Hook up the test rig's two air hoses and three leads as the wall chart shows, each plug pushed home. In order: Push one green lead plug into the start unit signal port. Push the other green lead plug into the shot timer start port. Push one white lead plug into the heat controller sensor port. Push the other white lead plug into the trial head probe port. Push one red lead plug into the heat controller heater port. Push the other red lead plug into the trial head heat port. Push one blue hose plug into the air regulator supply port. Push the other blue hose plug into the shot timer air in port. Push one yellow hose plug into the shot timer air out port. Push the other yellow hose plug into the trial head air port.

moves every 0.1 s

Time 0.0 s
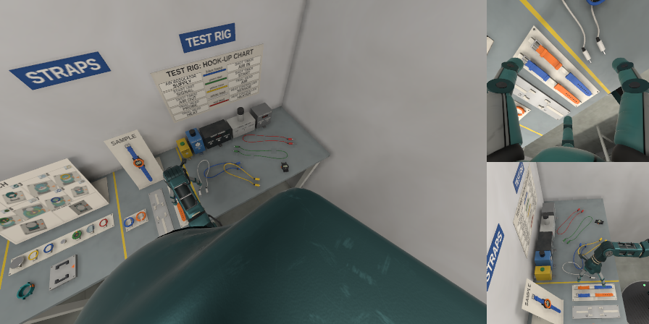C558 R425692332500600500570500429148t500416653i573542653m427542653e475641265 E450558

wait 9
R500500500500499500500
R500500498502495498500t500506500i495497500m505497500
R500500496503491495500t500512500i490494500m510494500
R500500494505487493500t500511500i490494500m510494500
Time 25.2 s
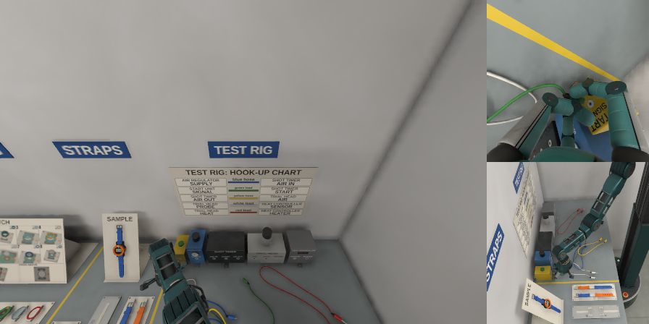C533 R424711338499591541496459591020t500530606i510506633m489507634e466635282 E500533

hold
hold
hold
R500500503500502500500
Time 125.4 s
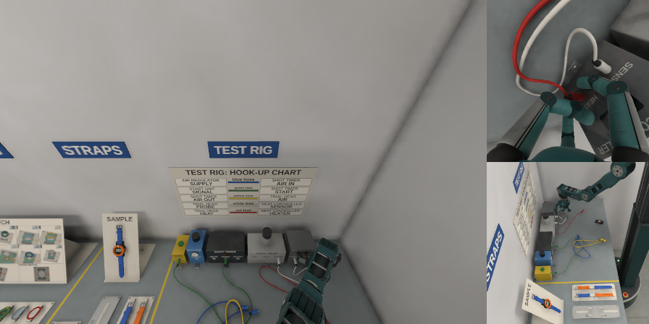C533 R579709344497587549494450587034t500529606i522512650m481511649e538635281 E500533

Ri499499503m500500503
hold
hold
R500492495505501500500
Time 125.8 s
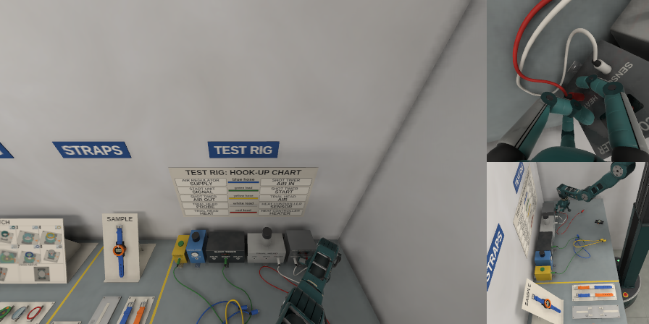C533 R579709344497587549494451587034t500529607i521512652m480511652e538636282 E500533

R500484488510502500500m499500501
R499481479514503501500
R498480474515503501500i500500501
R498482474515503501500
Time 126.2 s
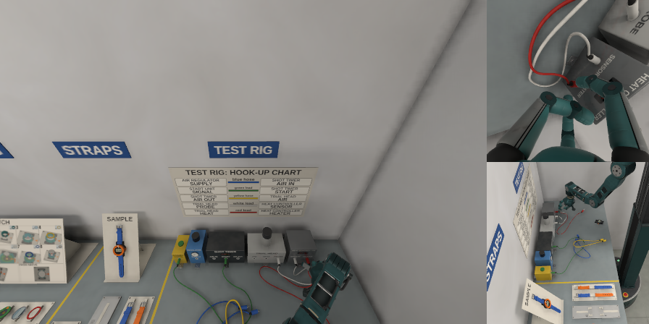C533 R579702337499577563498437577035t500529607i521512652m479512653e532645268 E500533

R499486478512502501500
R499492487508501501500
hold
R500500500
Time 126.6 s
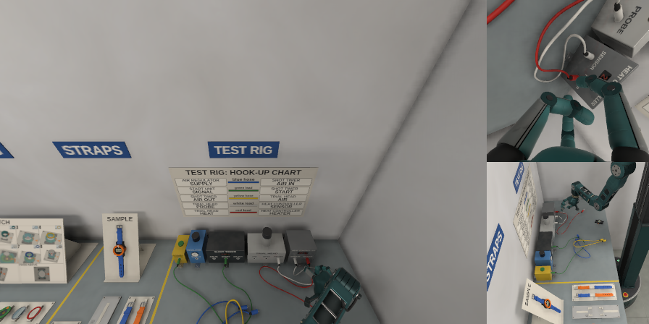C533 R579698331499569572500428569035t500529607i521512653m479512653e528649260 E500533

hold
R500500500500501499500t500490511i499499491m501500491
R500500497500506499500t500463526i500500485m499500485
R500500493501511499500t500451526i500500485m500500485
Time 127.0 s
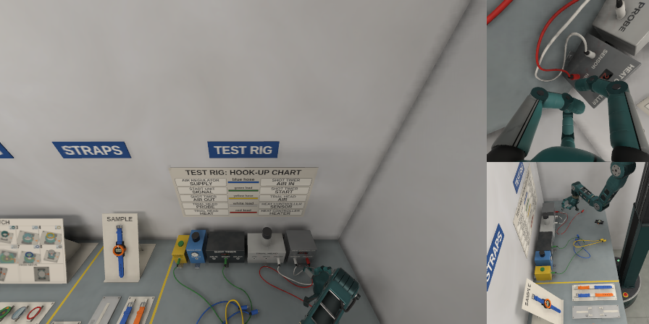C533 R579698331504569572503428569018t500508625i519511642m481511642e527650260 E500533

R500499490501516500500t500460518
R500499488501518500500t500478507
R500500488501520500500
R501501488501520501500
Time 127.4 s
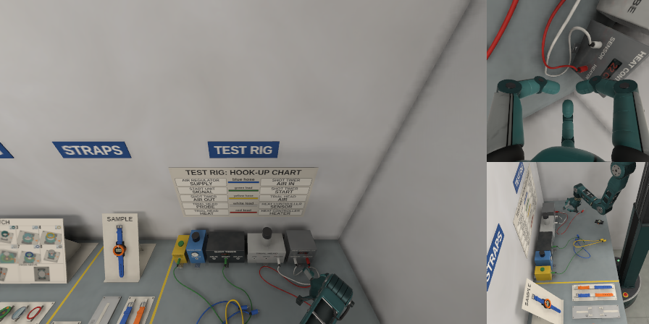C533 R580697326523568570520427565029t500477636i520511636m480511636e521652255 E500533

R501501488501520501500
R501500487501520501500
R500501487501520501500
R501501488501520502500
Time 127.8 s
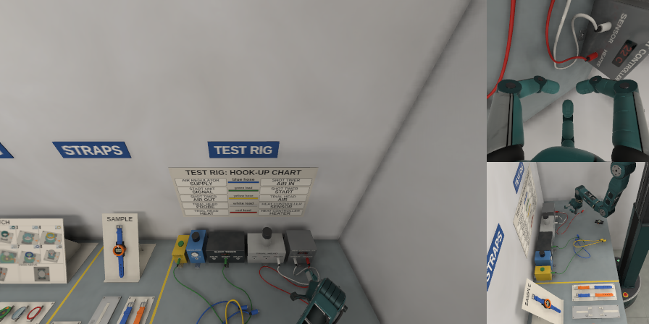C533 R581698320540568562539427555029t500477637i520511636m480511636e516654252 E500533

R501502488501520502500
R502501488500520502500
R501502488500520502500
R501502488500520502500
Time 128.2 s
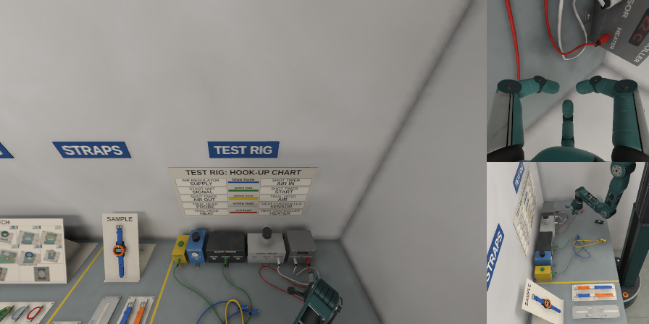C533 R582699315554569548555428541029t500477637i520511636m480511636e513655250 E500533

R501502488501520501500
R502501488501520501500
R502502488500520502500
R502502488500520502500
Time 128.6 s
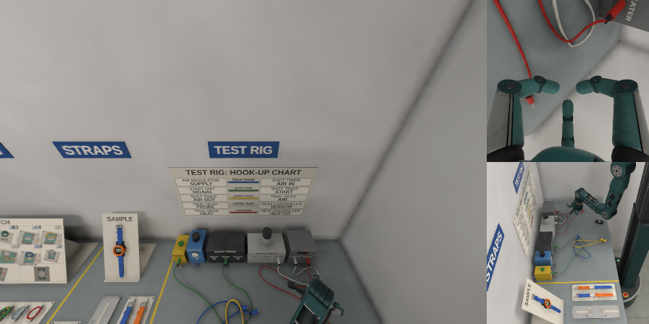C533 R583699310563570534565429526029t500477637i520511636m480511636e512655249 E500533

R502502488500520502500
R501502488500520502500
R502502489500520502500
R502502489500520501500
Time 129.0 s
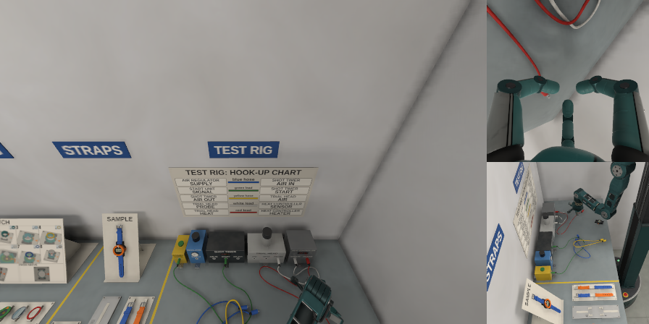C533 R584700304569572512572431504029t500477637i520511636m480511636e512655250 E500533

R502502489500520501500
R502503489500520502500
R502503490499520502500
R503503490499520502500
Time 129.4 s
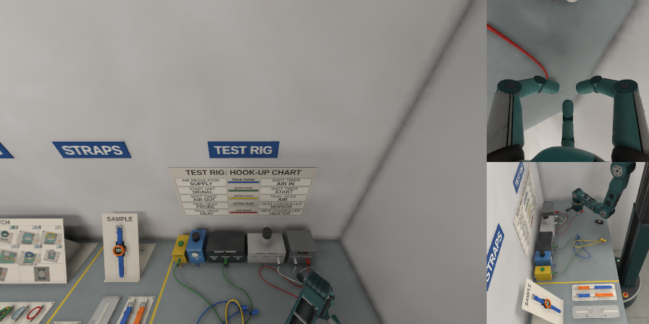C533 R584701299568573492571432483029t500477637i520511636m480511636e514654252 E500533

R502503490499520501500
R503503489499520501500
R502503490498520502500
R503503490498519502500
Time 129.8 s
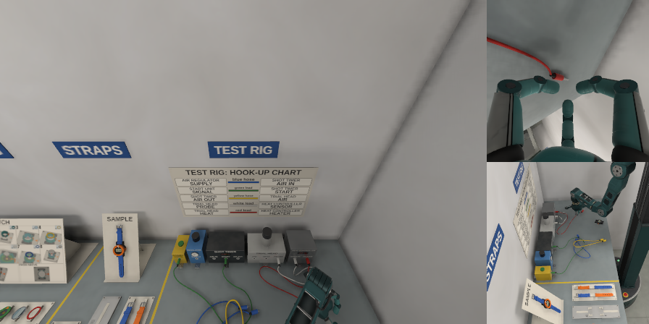C533 R585703295562574475566433467029t500477637i520511636m480511636e517653255 E500533

R503503492498517502500
R502503494498513501500
R501501497499507501500
hold
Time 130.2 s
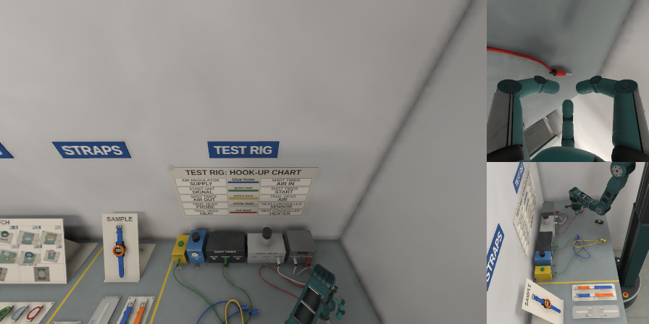C533 R586704292555574461561433457029t500477637i520511636m480511636e520652258 E500533

R500499500500501500500
R499500500
hold
hold
hold
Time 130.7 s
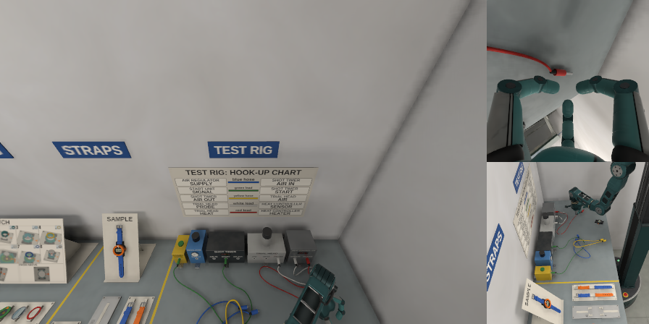C533 R586704292554574461560433456029t500477637i520511636m480511636e520652258 E500533

Rt500513507
Rt500514507
Rt500522497
Rt500529480
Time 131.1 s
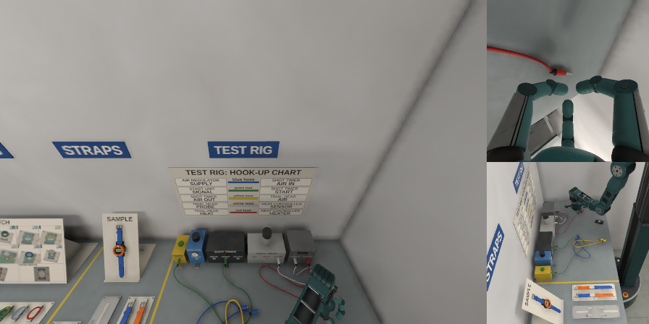C533 R586704292554574461560433456020t500491642i520511636m480511636e520652258 E500533

Rt500528478
Rt500524476
Rt500518480
hold
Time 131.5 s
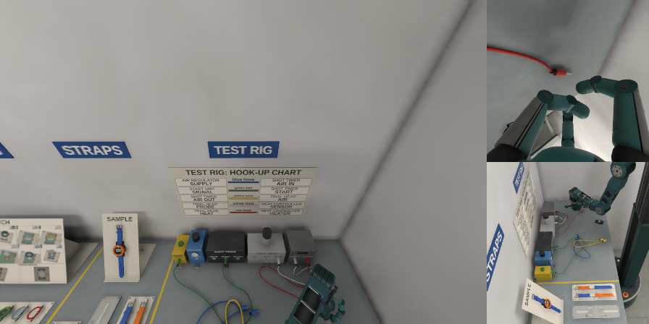C533 R586704292554574461560433456031t500526611i520511636m480511636e520652258 E500533

hold
R501505500503499505500
R501510500507499510500
R502513499509499514500
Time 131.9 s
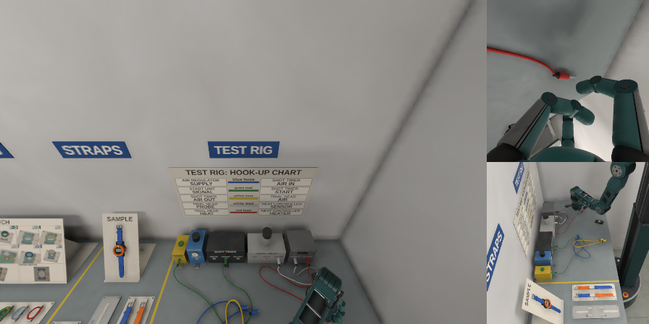C533 R586706292548581466566441453034t500530606i520511636m480511636e522652258 E500533

R501515499510499515500
R502516500510498515500
R502516500510499514500
R501518500507499510500
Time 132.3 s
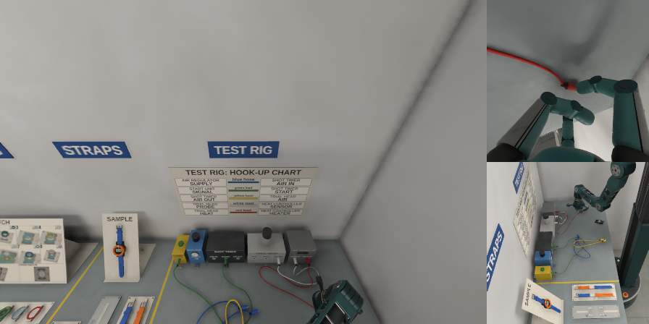C533 R586713292531593479577463448034t500530607i520511636m480511636e527650257 E500533

R500519500504500505500
R499513500
hold
R500500500
hold
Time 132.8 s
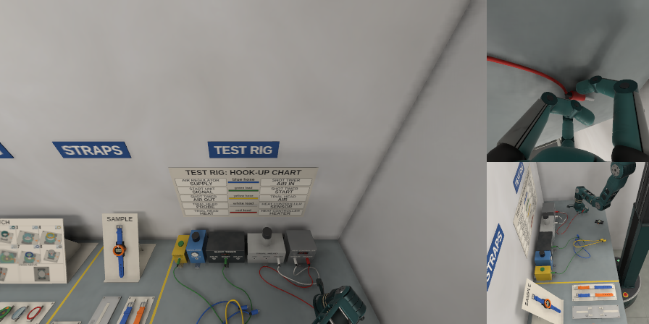C533 R586718292528594481578466447034t500530606i520511636m480511636e529650257 E500533

Ri490494503m510494503
hold
Ri485491493m515492493
Ri483490485m517490485
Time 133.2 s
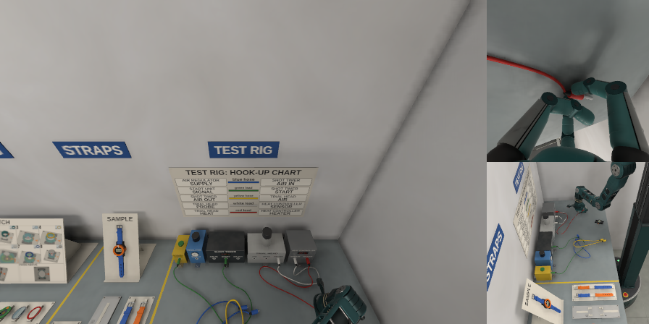C533 R586717293529594481578466447023t500530607i513507638m487507638e529650258 E500533

Ri485492486m514492486
Rm514492487
hold
Ri486492489
hold
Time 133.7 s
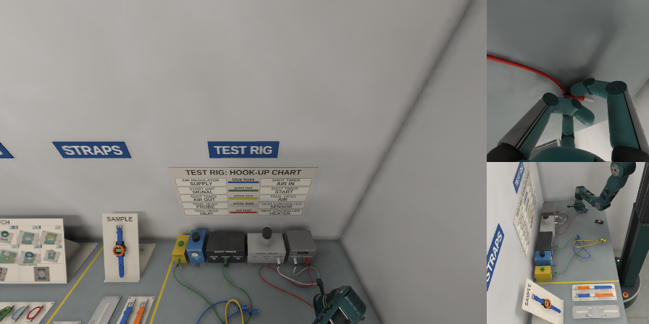C533 R586718292528594481578466447022t500530607i512507637m487507637e529650257 E500533

hold
R500491500497500496500
R500482500494499491500
R498474501492498486500
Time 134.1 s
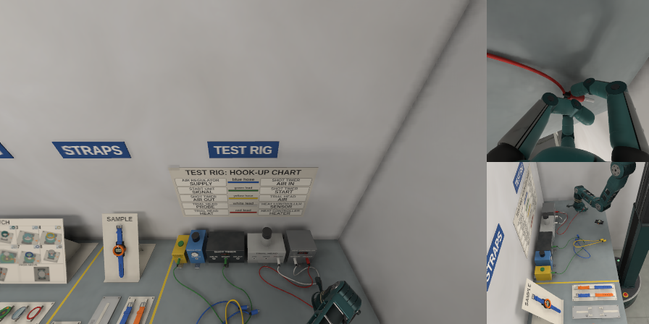C533 R586713292536590476575457450022t500530606i512507637m488507637e527650257 E500533

R496471502493496485500
R491476504496491487500
R487483506500486490500
R484489508502482493500
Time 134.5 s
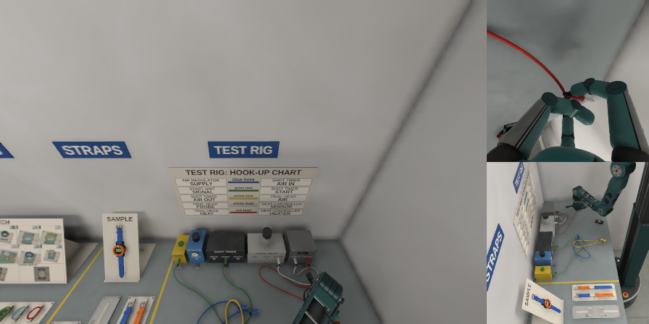C533 R582704294554582480573443462022t500530607i512507637m488507636e518653254 E500533

R483492508502481494500
R483494509501481495500
R483494509501481496500
R483494510501480497500
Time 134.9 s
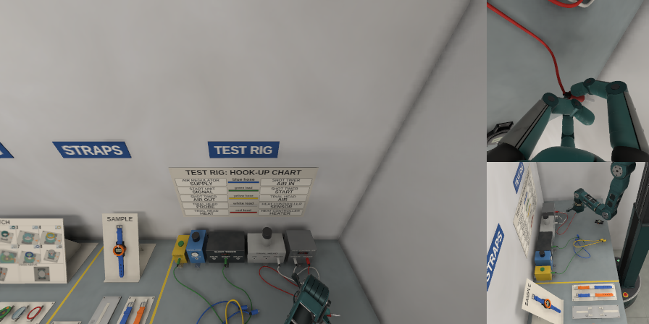C533 R576701298562578498577438482022t500530606i512507637m488507636e511655248 E500533

R483495509501480497500
R482496509500480497500
R482497509500481498500
R482498510499481498500
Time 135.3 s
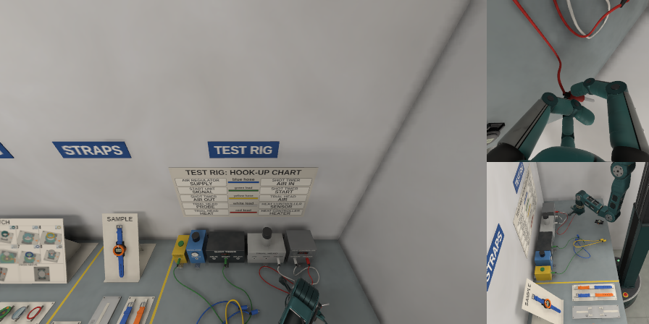C533 R568699303563576516576436503022t500530606i512507637m488507636e506656244 E500533

R483498510499480498500
R483498510499480498500
R482498509499480498500
R482499509499481498500
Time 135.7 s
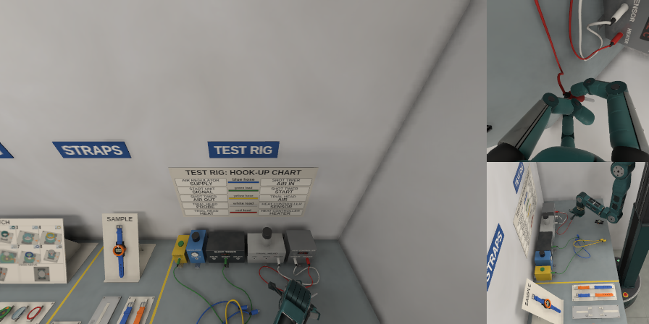C533 R561698307559574532570433525022t500530607i512507637m488507636e503656240 E500533

R482499510499481498500
R483499510499480499500
R483499510499480499500
R482500511499480499500
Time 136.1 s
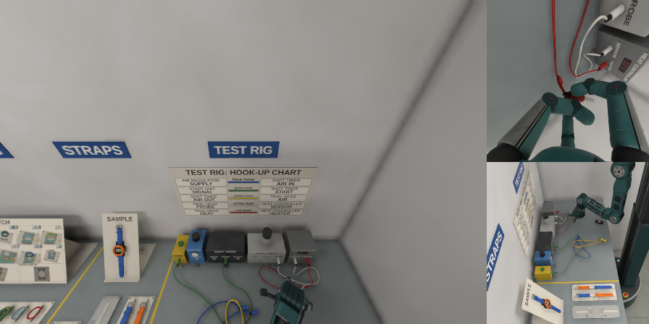C533 R554698312549574546559433544022t500530606i512507637m488507636e502656238 E500533

R482500511499480499500
R482500510499480499500
R482501510498481499500
R482502510498481499500
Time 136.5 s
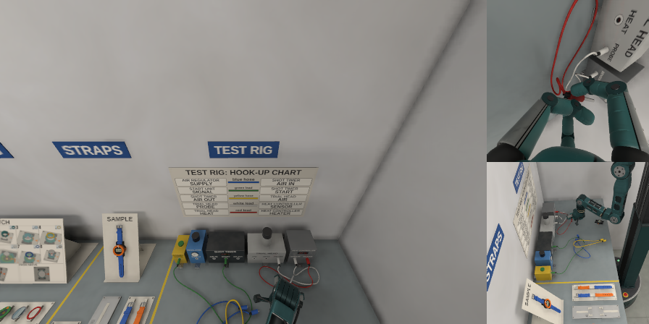C533 R546698316536574557543433560022t500530607i512507637m488507636e501656237 E500533

R483502511498480499500
R483503511498480499500
R483504511498480499500
R483504511498480500500
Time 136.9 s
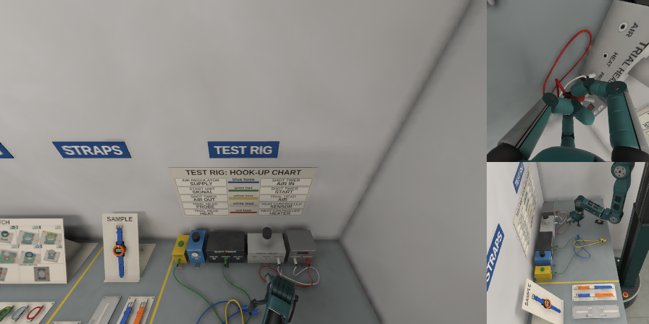C533 R538700321520575563523434572022t500530606i512507637m488507636e502656239 E500533

R483505512497480500500
R483507513496481501500
R483510514495482501500
R488516518490487501500
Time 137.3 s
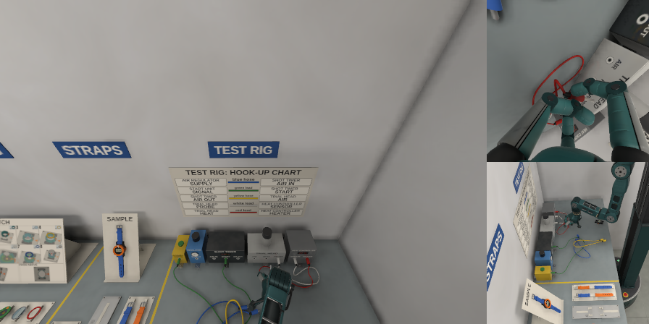C533 R531703326503579561504439579022t500530606i512507637m488507636e504656244 E500533

R492520522486493501500
R497518520487498501500
R499513514490500500500
R500507507494500500500
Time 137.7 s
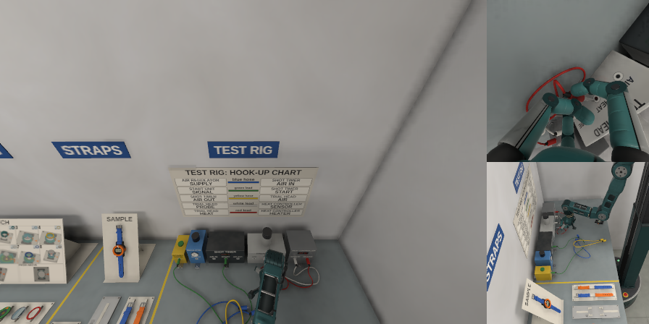C533 R529710333501588547501453588022t500530607i512507637m488507636e508654257 E500533

R500503503497500500500
R500501501
hold
hold
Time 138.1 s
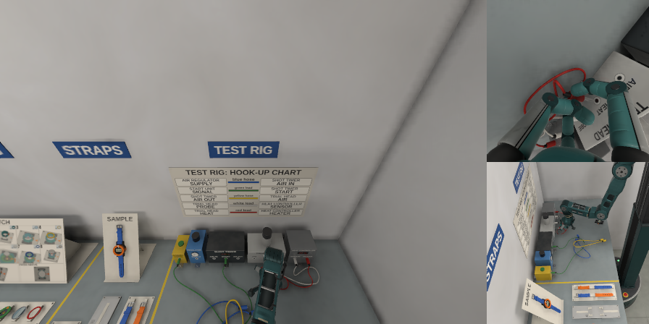C533 R529711334501589545501455589022t500530606i512507637m488507636e509653260 E500533

hold
hold
hold
R500500503
R500500507500501500500
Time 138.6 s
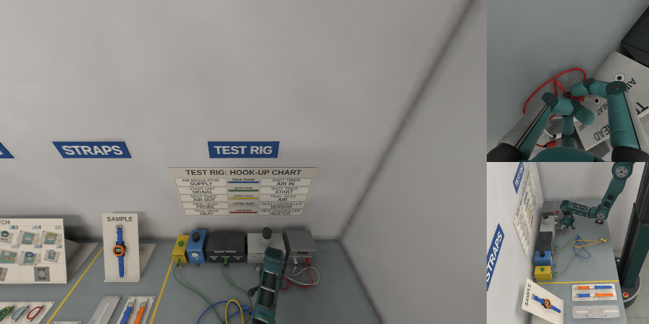C533 R529711334501589545501455589022t500530607i512507637m488507636e509653261 E500533

R500500508
R501501506
R501501503
R501500502
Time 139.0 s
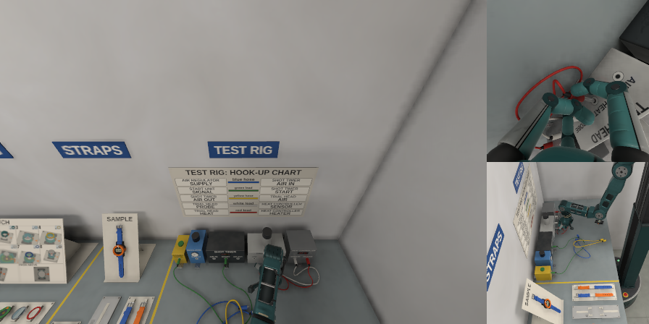C533 R530711336501589545502455589022t500530606i512507637m488507636e510652263 E500533

R501497503
R500494504
R500492504
R500492504
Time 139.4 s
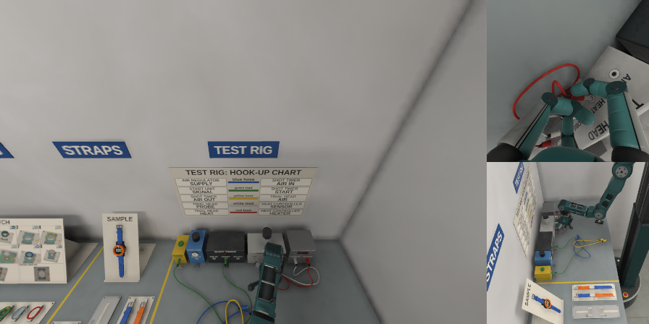C533 R530709337501589545502455589022t500530606i512507637m488507636e510652264 E500533

R500494503
R500497503
hold
R500499501
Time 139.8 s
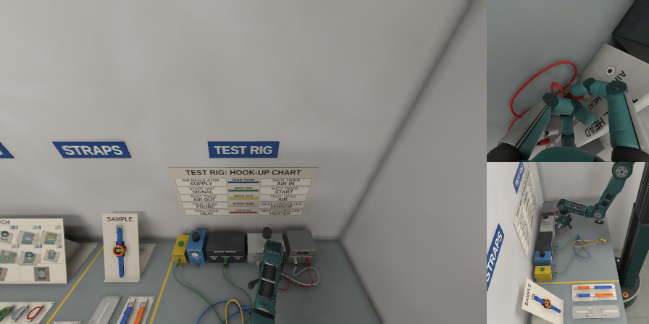C533 R530708338501589545502455589022t500530607i512507637m488507636e510652265 E500533

hold
hold
R501500504
R501501508
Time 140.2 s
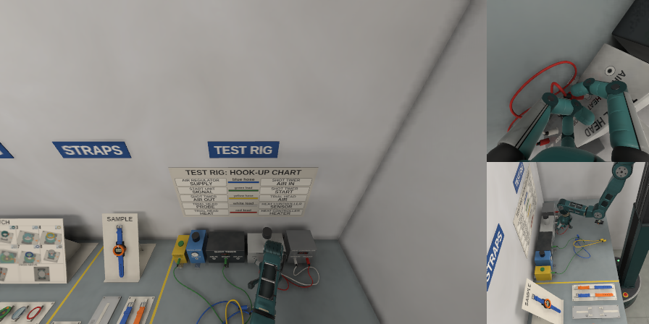C533 R530708339501589545502455589022t500530606i512507637m488507636e510651265 E500533

R500500512
R499498514
R500498514
R501496514
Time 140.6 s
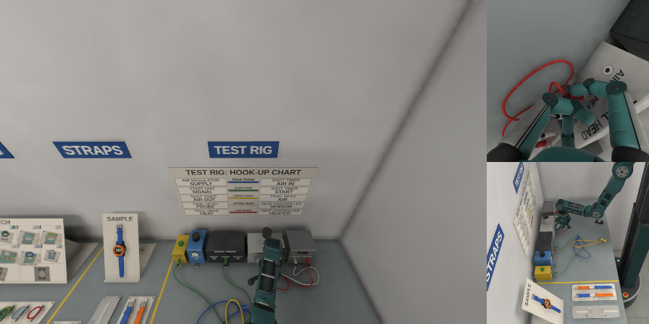C533 R530709341501590544502456590022t500530607i512507636m488507636e511650269 E500533

R501496515
R500496516t500500499
R500495516
R501494515
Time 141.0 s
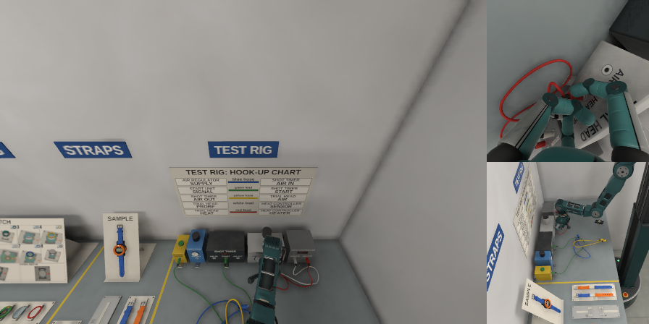C533 R529709343501590544502456590021t500530606i512507635m488507635e511650271 E500533

R501494515t500500501
R500495515
R500495515503500500500
hold
R501495515503499499500
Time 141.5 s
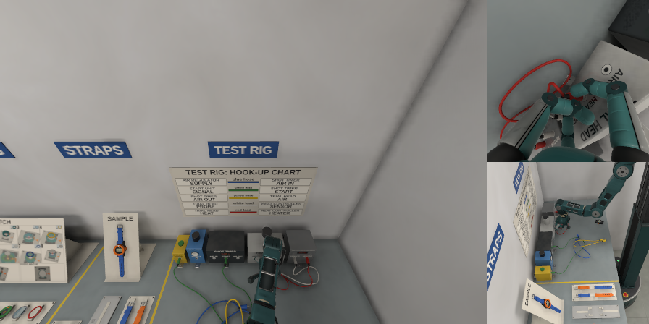C533 R529709343501590544503456590021t500530607i512507635m488507635e511650271 E500533

hold
hold
hold
R500495515502500500500
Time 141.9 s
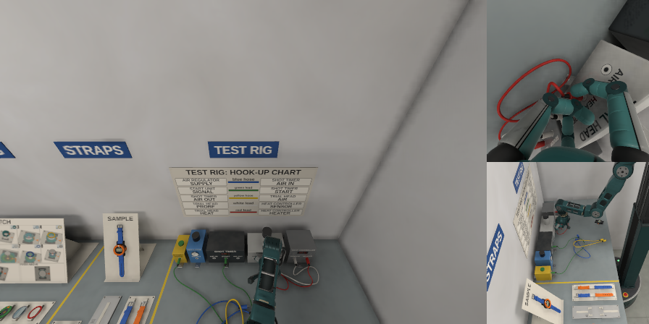C533 R530709344501589545502455589021t500530607i512507635m488507635e511650270 E500533

hold
R500496512
R501496510
hold
hold
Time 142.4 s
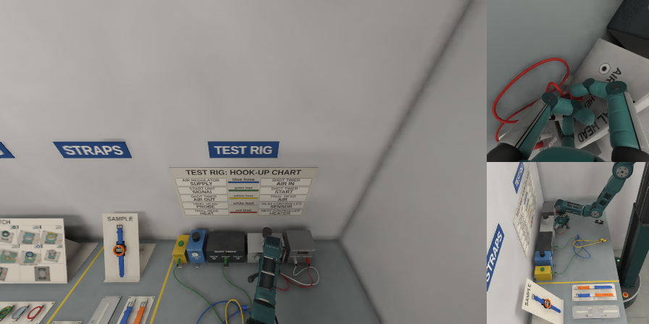C533 R530709344501589545502455589022t500530607i512507636m488507635e511650271 E500533

hold
hold
hold
R500496512509500500500
R500496514516500500500
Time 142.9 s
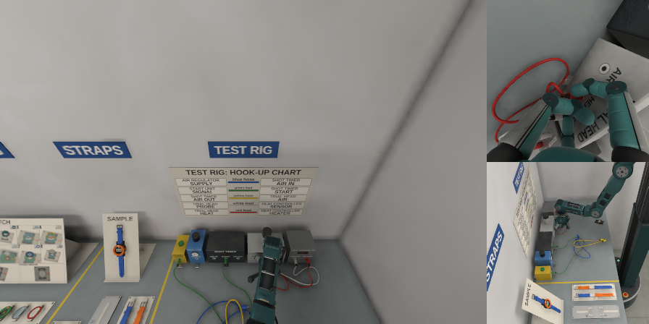C533 R530709345501588548502452588022t500530607i512507635m488507635e511650269 E500533

R501496514516499499500
R501495513511499499500
hold
hold
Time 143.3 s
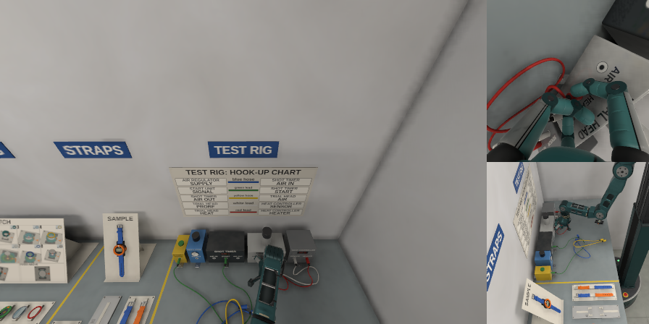C533 R529709346501580560502440580022t500530607i512507635m488507635e510652264 E500533

hold
R501496508
R501497503
R501497500502500500500
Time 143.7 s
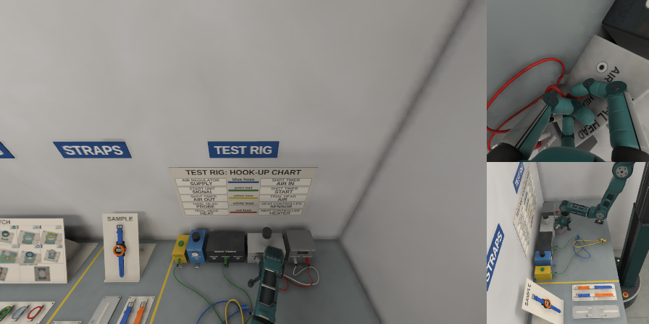C533 R530709345501580560502440580022t500530607i512507636m488507635e509653262 E500533

R500498498
R500498498
hold
hold
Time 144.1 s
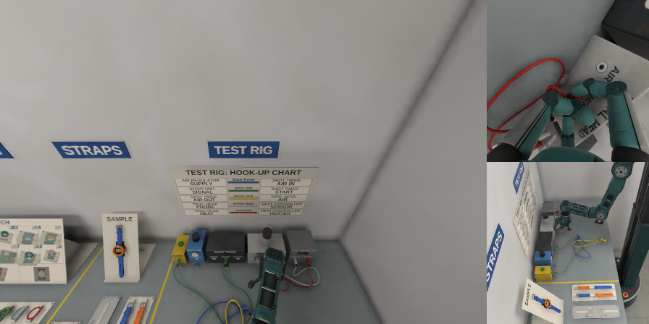C533 R530709344501579561502439579022t500530607i512507636m488507636e509653260 E500533

Ri512507501m488507500
Ri520512510m480512510
Ri520512509m480512509
R500501498i505503507m496502507
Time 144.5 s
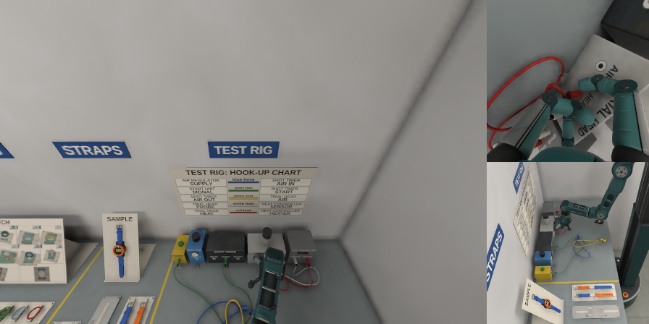C533 R530708344501579561502439579045t500530607i526515643m472516643e509653260 E500533

Ri492495504m505497505
Rt500500499i490494503
Ri490494503m505497504
Ri497498504m504498503
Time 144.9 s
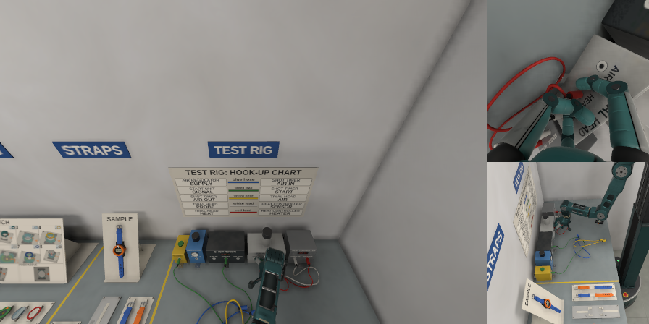C533 R530709344501579561502439579036t500530606i519511648m477514648e509653260 E500533

Ri501501503m506496503
Rt500500501m508495503
Ri502501501m503498502
Rm499501501
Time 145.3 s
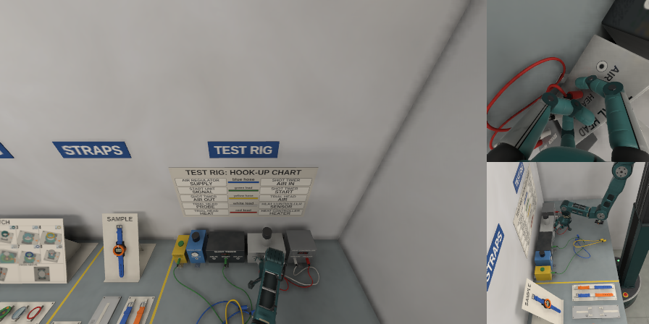C533 R530709344501579561502439579031t500530606i520511650m483510652e509653260 E500533

R500498498501500500500i502501502
R500487489504499500500i503502503
R500477477508499499500
R499474469510499499500i500500501
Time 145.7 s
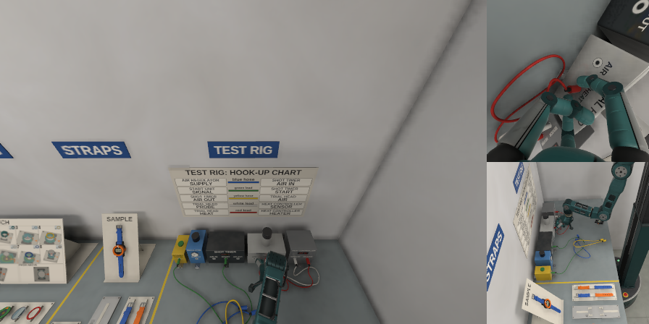C533 R530704340500576565501435576036t500530607i522513653m480511652e507655253 E500533

R499478467509498500500i498499499
R499486478506499500500
hold
hold
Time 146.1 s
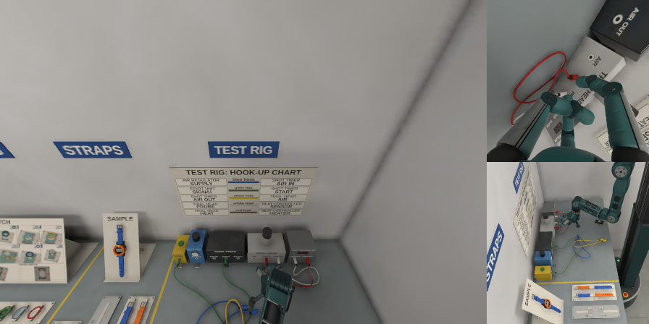C533 R529697332500569572500428569034t500530607i521512652m480512652e504656243 E500533

hold
hold
hold
R497497495501505500500t500477519i500500485m499501485
